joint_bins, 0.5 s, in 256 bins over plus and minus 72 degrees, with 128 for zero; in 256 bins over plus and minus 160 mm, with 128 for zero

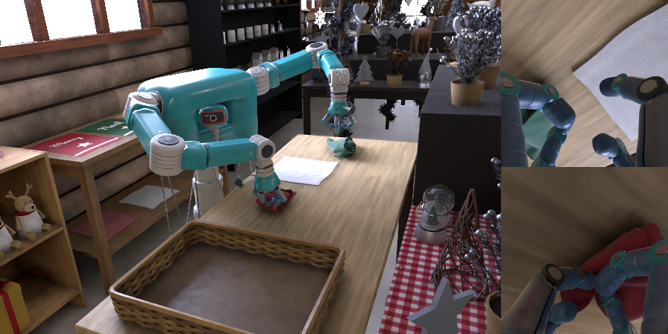R joints 72 38 -76 100 81 -74 -20, 423 -75 829, -3 17 -99, -10 98 17, 2, tips 0 5 114, 19 0 91, 0 20 122, -19 0 91. L joints 78 95 -78 122 -81 78 -23, 370 394 952, 0 0 -100, 40 -92 0, 37, tips 0 27 120, 19 0 91, 0 -23 123, -19 0 91. Torso joints 417. Base. Camera 1272 -970 1445, -67 65 -36, 71 70 -7

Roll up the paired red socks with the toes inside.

146 114 126 127 134 112 146 0 128 128 128 128 128 128 128 126 127 128 128 128 128 128 128 128 128 128 128 75 128 128 128 128 128 128 128 128 128 128 128 128 128 128 128 128
